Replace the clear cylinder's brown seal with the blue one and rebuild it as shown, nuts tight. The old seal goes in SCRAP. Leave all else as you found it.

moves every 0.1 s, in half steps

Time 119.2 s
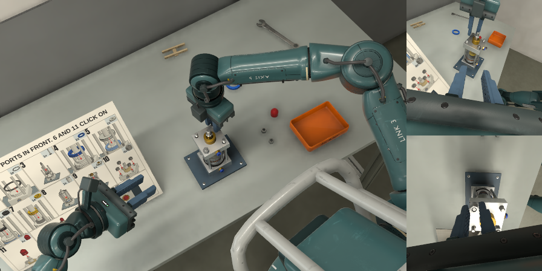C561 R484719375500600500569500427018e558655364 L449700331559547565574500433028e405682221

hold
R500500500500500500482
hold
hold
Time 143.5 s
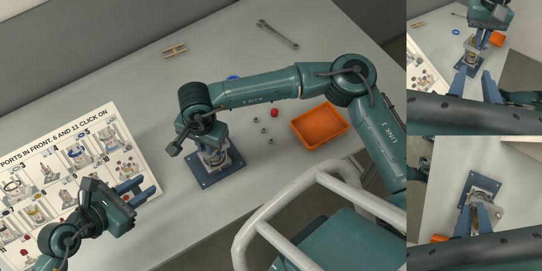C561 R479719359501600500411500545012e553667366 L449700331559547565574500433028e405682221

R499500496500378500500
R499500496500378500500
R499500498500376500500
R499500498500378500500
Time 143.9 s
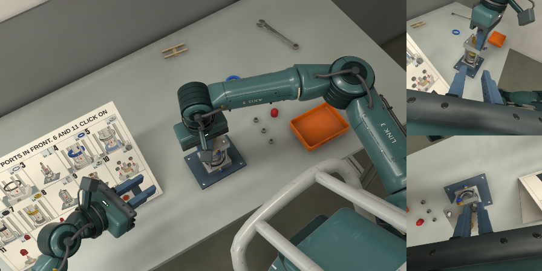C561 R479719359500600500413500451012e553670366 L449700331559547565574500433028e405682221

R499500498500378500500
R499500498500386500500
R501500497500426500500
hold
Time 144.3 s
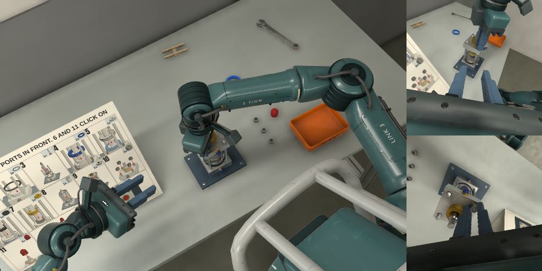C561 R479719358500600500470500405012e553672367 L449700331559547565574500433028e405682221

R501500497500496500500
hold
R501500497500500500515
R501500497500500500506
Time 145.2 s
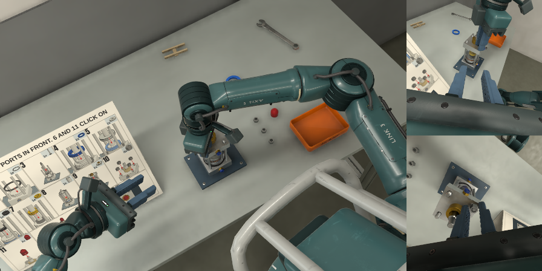C561 R479718358500600500470500405018e553671367 L449700331559547565574500433028e405682221

R499484498500562500500
R500492500500596500500e497484497
R500498500498614501500e501482497
R500500500498618501500
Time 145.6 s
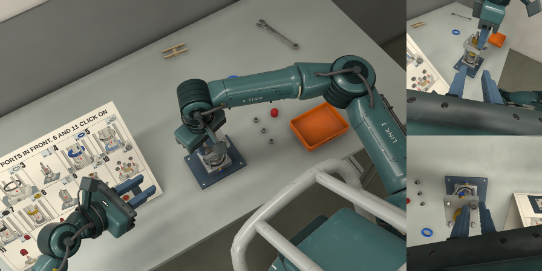C561 R479716358500600501421500438018e553668366 L449700331559547565574500433028e405682221

R500500500498620501500
R498500501498620501500
R500500500498620501500
R500500500498620501500
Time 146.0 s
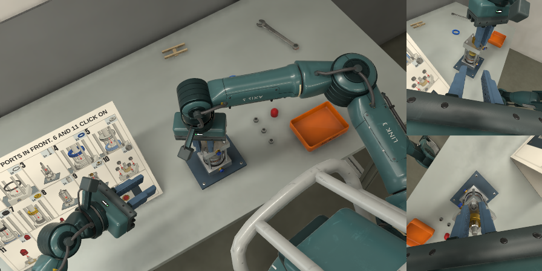C561 R479716358500600500402500519018e554666366 L449700331559547565574500433028e405682221

R501500502500620500500
R501500502500620500500
R500500500498620501500
R500500500498620501500e501482496
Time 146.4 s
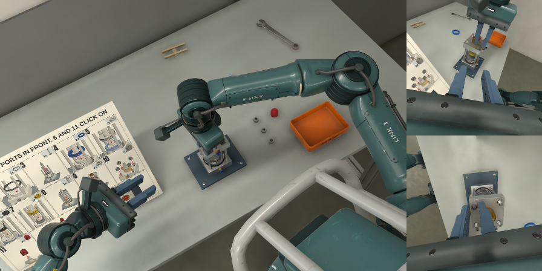C561 R479716358500600500450500587018e554664365 L449700331559547565574500433028e405682221

R500500500498620501500
R500500500500620500500
R500500500500620500500
R500500500498620501500
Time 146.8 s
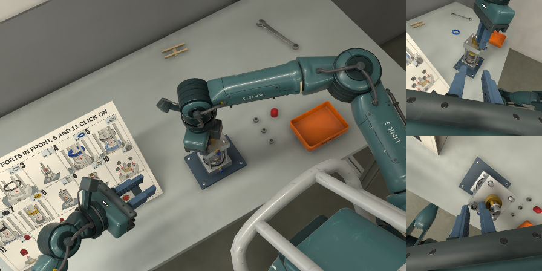C561 R479716358500600500534500594018e554661364 L449700331559547565574500433028e405682221

R500500500498618501500
R501500502498618501500
R500498500500620500500e499476492
R500500500500620500500
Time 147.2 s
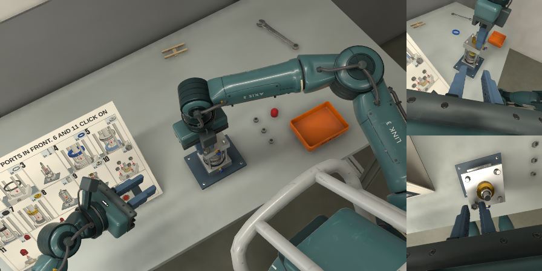C561 R479716358500600500593500536018e554657363 L449700331559547565574500433028e405682221

R499500498498618501500
R500502500498620501500
R500512500498620501500
R500520500498612501500
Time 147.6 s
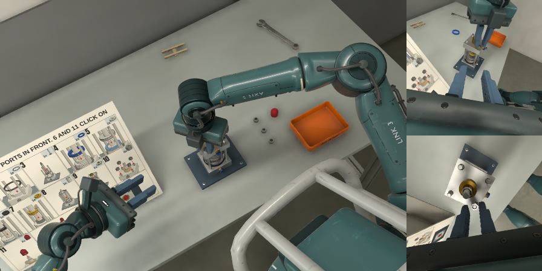C561 R479717358499600500593501463018e554654362 L449700331559547565574500433028e405682221

R500518500498574501500
R500506500500530500500e496488493
hold
hold
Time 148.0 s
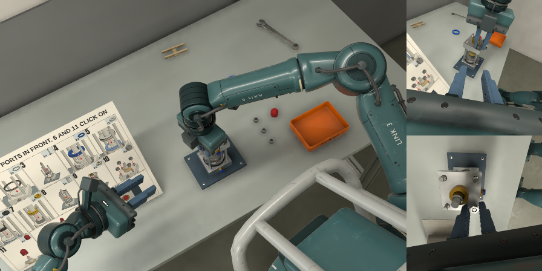C561 R479719358500600500568500427018e553652361 L449700331559547565574500433028e405682221

R500500500500498500482
hold
hold
hold
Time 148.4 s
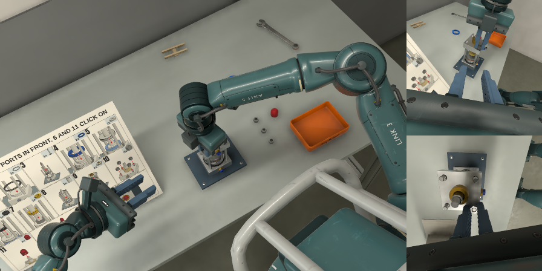C561 R479719358500600500569500428012e553652361 L449700331559547565574500433028e405682221

R500500500500492500500
R500500500500454500500
R500500500500412500500
R500500500502390499500
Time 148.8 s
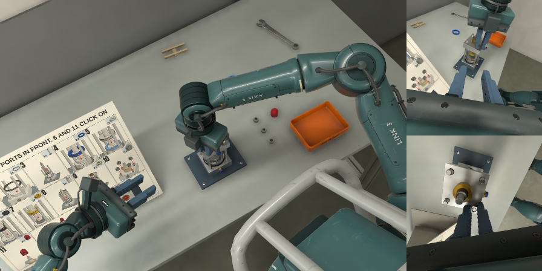C561 R479719358499600500583500444012e554654362 L449700331559547565574500433028e405682221

R500500500502384499500
R500500500502382499500
R498500501502382499500
R498500501502382499500
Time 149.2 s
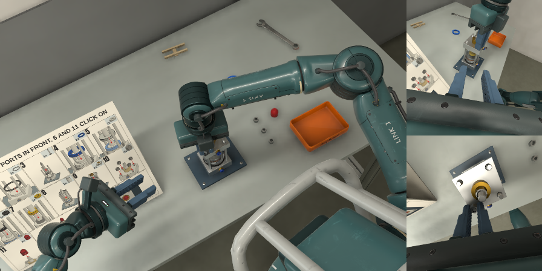C561 R479719358500600500594500534012e554658364 L449700331559547565574500433028e405682221

R498500501500384500500
R498500501500382500500
R498500501501384502500
R498500501501384502500
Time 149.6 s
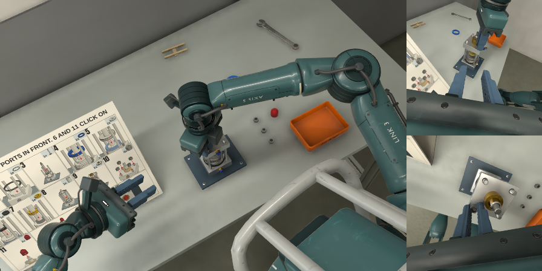C561 R480719358500600500538500593012e554662365 L449700331559547565574500433028e405682221

R498500501500384500500
R497500499502382499500e498506501
R497500499503382501500
R497500499501382502500
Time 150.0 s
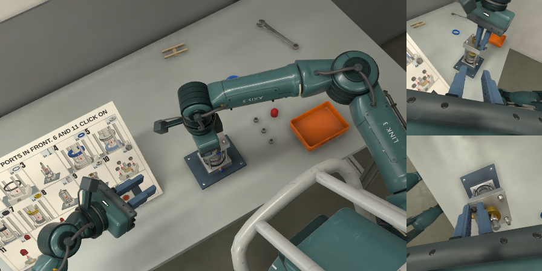C561 R480719358501600500456500590012e554664365 L449700331559547565574500433028e405682221

R497500499500384500500
R497500499500382500500
R497500499500382500500
R499500498500382500500
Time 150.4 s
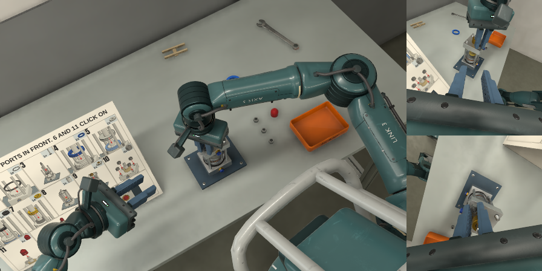C561 R479719358500600500404500528012e553667366 L449700331559547565574500433028e405682221

R499500498500384500500
R499500498500382500500
R499500498500392500500
R499500498500430500500
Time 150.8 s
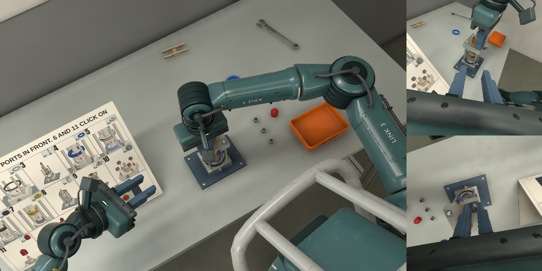C561 R479719358500600500414500449012e553669366 L449700331559547565574500433028e405682221

R499500498500472500500
hold
hold
R500486500
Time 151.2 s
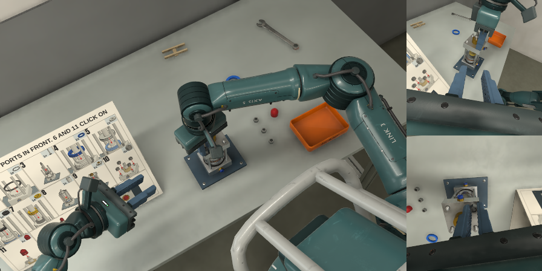C561 R479719358500600500421500438012e553670366 L449700331559547565574500433028e405682221

R501470502500506500500
R507450510500538500500e507466496
R516442522500574500500
R528458548500598500500
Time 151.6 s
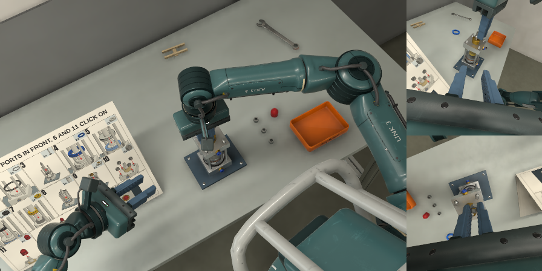C561 R481709361500600501405500469012e555664366 L449700331559547565574500433028e405682221

R538488566498606501500
R543518575498606501500
R542534573500606500500
R541542569500606500500
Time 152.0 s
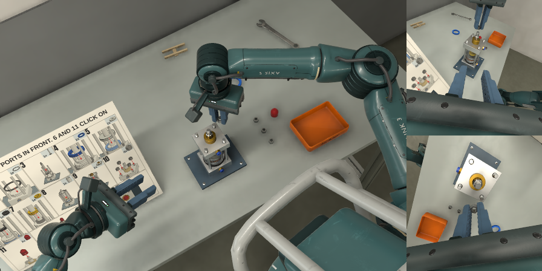C561 R489712375500600500406500535012e563664368 L449700331559547565574500433028e405682221

R540546565500606500500
R537554564500608500500e532516509
R536558562500608500500
R533558559500606500500
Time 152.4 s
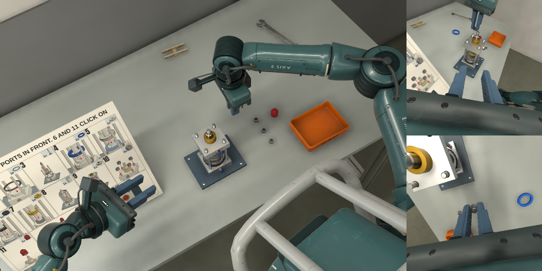C561 R498724389500600500466501594012e569668370 L449700331559547565574500433028e405682221

R533560557500606500500
R532564555500606500500
R531568551501608502500
R527572546501608502500
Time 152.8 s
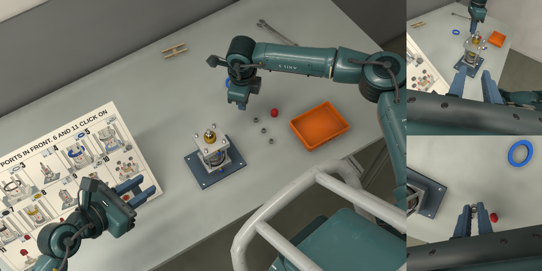C561 R503736399500600499533501595012e573674372 L449700331559547565574500433028e405682221

R523572541500604500500
R519568532500592500500
R510562520500576500500
R505550509500546500500
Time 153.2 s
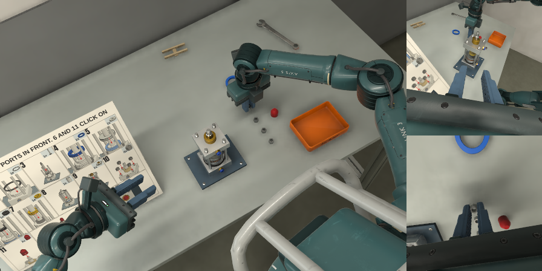C561 R508752406500600499586500550012e573681372 L449700331559547565574500433028e405682221

R501536502500518500500
R500520500
hold
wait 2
R500500500500500500500
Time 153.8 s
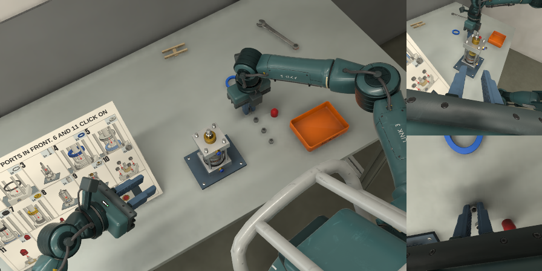C561 R507755406500600500588500547012e572684372 L449700331559547565574500433028e405682221

hold
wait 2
R500500500500500500514
R500500500500500500508
hold
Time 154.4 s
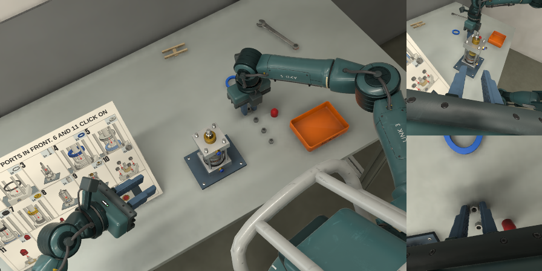C561 R508755406500600500588500547021e572684372 L449700331559547565574500433028e405682221

hold
hold
hold
R500478500500498500540
R499454498500498500540
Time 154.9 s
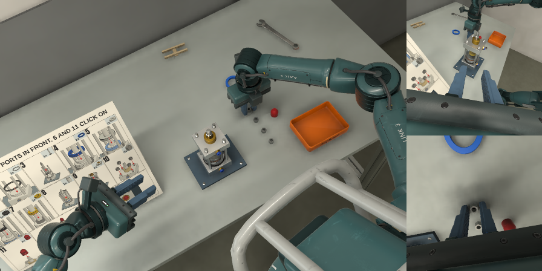C561 R508753406500600500588500547024e573683372 L449700331559547565574500433028e405682221

R496424495500500500540
R494410487500500500540
R483400474500500500540
R474402458500500500533
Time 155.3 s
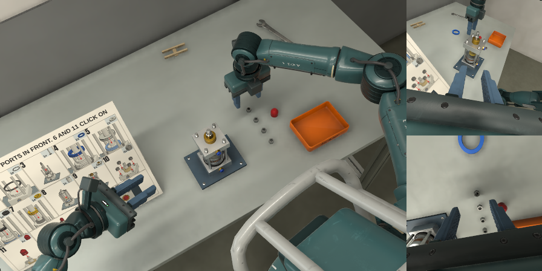C561 R506736403499600500588500547060e574675372 L449700331559547565574500433028e405682221

R462412441
R454426429
R447444418
R443458413497500499500
